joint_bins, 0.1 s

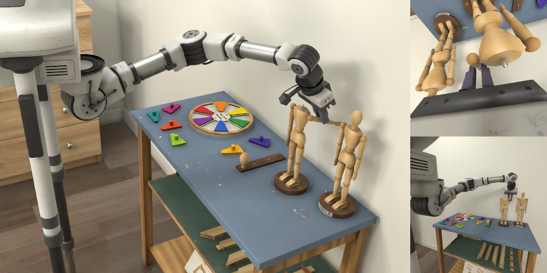R joints -20 106 86 72 101 89 112, 912 -150 257, 44 13 -89, -28 96 0, 13. Torso joints 633. Base. Camera 280 -1339 993, 20 82 -53, 98 -21 4

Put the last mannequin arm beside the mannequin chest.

132 127 127 118 121 133 135 1 128 128 128 128
